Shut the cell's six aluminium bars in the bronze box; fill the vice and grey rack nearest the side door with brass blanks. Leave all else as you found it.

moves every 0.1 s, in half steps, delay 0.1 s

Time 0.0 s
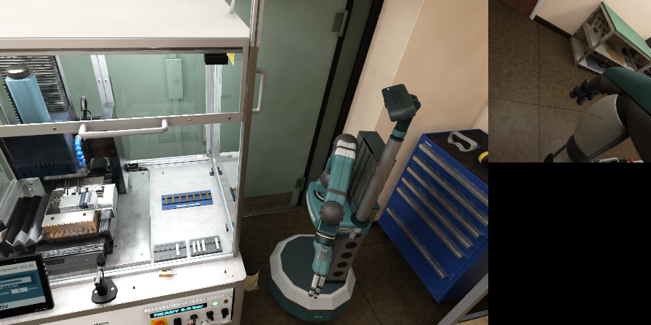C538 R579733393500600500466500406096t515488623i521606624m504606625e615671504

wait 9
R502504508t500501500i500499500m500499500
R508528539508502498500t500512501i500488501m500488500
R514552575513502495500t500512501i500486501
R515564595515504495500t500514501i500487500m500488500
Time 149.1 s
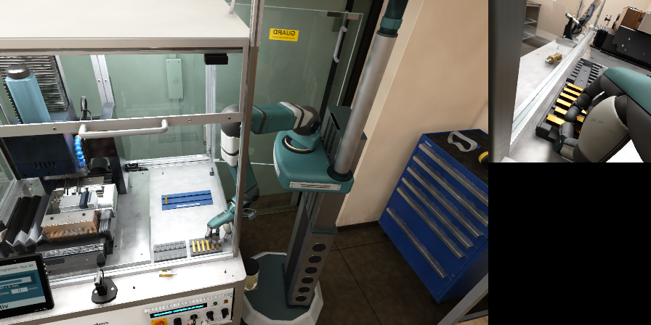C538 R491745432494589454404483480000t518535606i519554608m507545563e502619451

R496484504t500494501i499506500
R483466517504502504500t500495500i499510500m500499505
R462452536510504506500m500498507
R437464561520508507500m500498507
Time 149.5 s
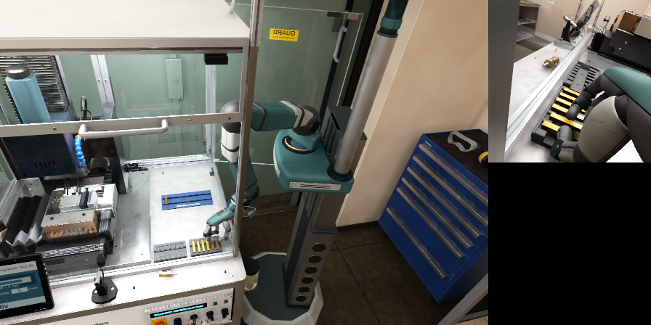C538 R490742433494589455404483480006t518530607i518558608m507545563e503615453

R417484580524510507500m500500506
R408496590528510507500m499500505
R404498592528508507500
R404498592530506505500
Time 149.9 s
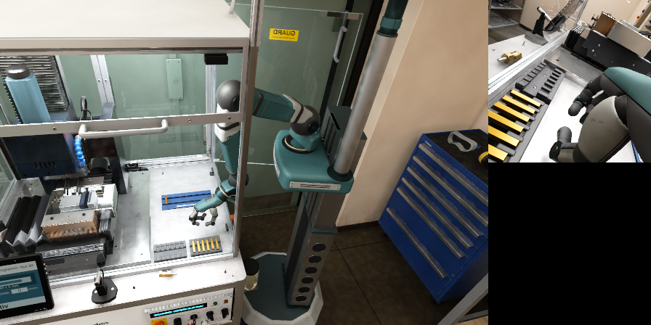C538 R473736449486595471403481483010t518529606i518565608m506543573e498605468

R404498594530504503500
R404498594528502503500
R404498594528500501500
R404498594528498499500
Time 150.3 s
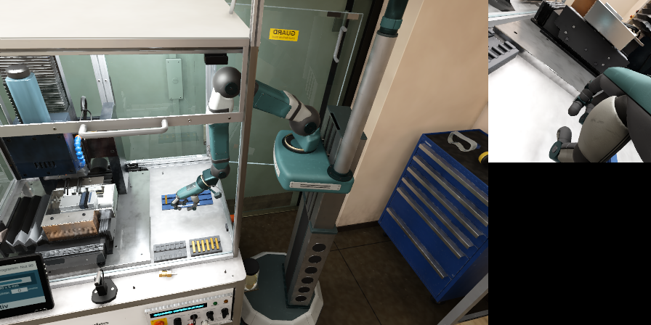C538 R453736468483598492403482481010t518529606i518565608m506543574e495602483

R410504590526496499500
R433526569520496499500
R462544542512498499500
R483534519
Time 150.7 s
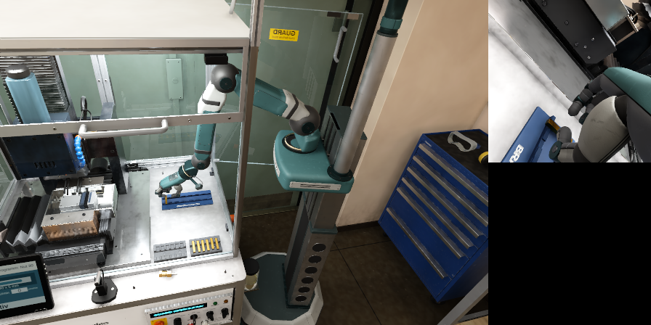C538 R435738486484598509404487476010t518529606i518565608m506543574e491604494

R496512506
hold
hold
hold
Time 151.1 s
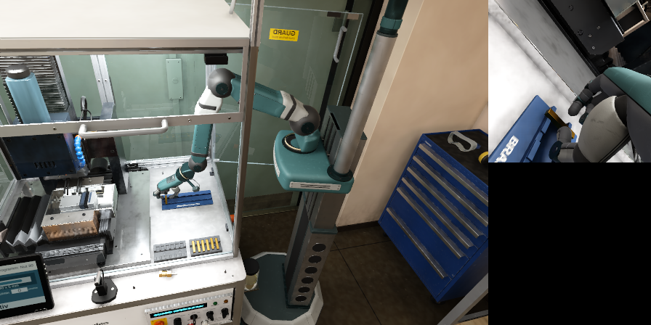C538 R433743488484598511404487476010t518529606i518565608m506543574e489609495

hold
R498510498496504500500t500505500i501495500
R496518496494506498500
R496516496496504498500i500495500
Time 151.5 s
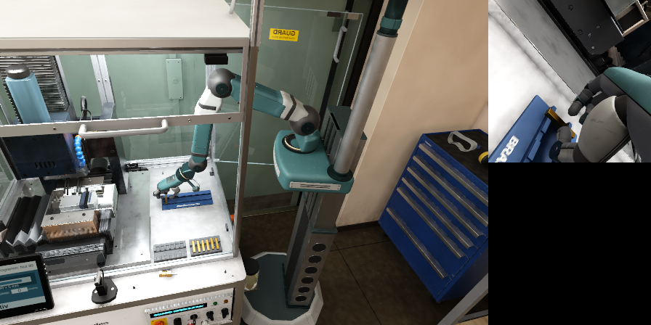C538 R433743488484598510404487477009t518530606i518564608m506543574e489609495

R496508498498502500500i500495500
R500504500i500495500
Rt500502500i501494500
Rt500503500i501494499
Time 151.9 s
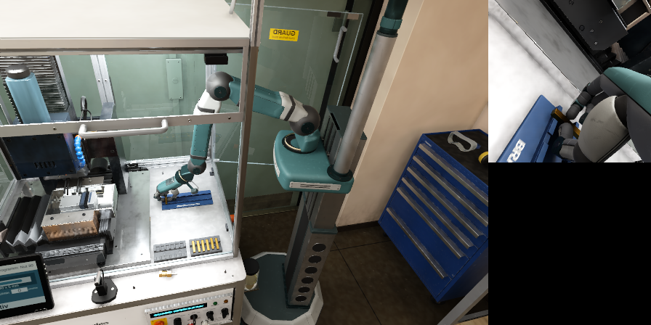C538 R432746488485598509403487479001t518534606i518557608m506543574e488612495

Rt500503500i500497499
Rt500501499i500498498
Rt500504497i501495497m500500498
Rt501506496i502493496m501500497
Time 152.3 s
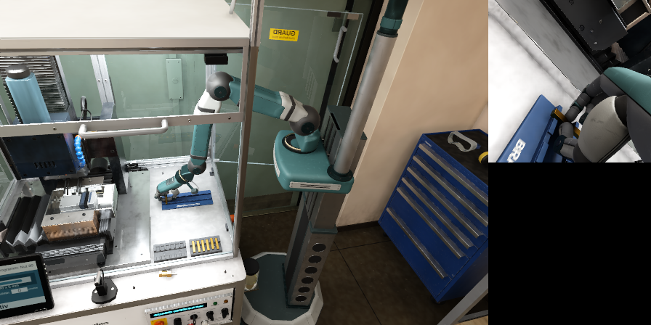C538 R432746488485598509403487479000t518535607i519555608m506543574e488612495

Rm501500497
R500496500t501507497i501492496m500500497
R500492500m500500497
R502484500m500500497
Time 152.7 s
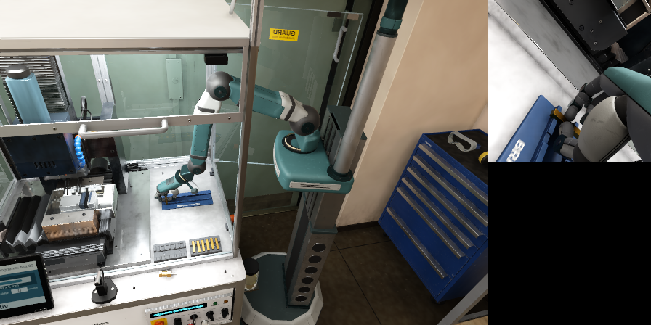C538 R432745488485598509403487479000t518535606i520554608m506543570e488612495

R500474498i501493496m500500497
R492444492498500500500
R481416481496500498500m500500497
R462402460494500498500
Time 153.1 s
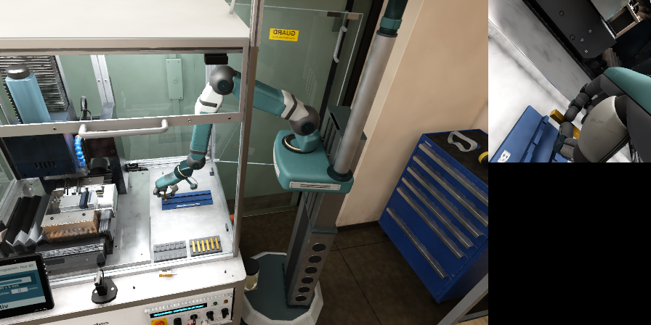C538 R431737487485599508403487480000t518535606i520554608m506543566e491606495

R445400440490500498500
R435400433488502499500m500501498
R435402431488502497500
R433406431488502497500
